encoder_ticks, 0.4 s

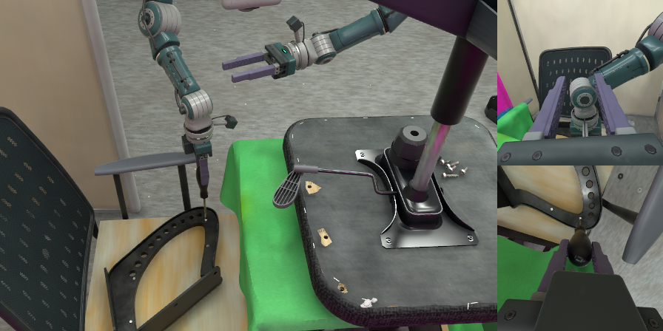R joints 34 5 -55 44 33 -66 104, 332 -99 676, 0 0 -100, -94 -35 0, 32. L joints 51 49 -109 114 -103 -35 -32, 293 -22 971, 45 -89 2, -89 -45 0, 40. Torso joints 586. Camera 1210 28 1623, -70 -1 -72, -3 100 2
2430,2100,1425,2554,2419,1298,3230,32,2627,2606,805,3349,879,1653,1687,40,586

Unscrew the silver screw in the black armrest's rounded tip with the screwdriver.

2428,2093,1438,2540,2411,1303,3276,0,2628,2606,805,3348,879,1652,1688,40,586
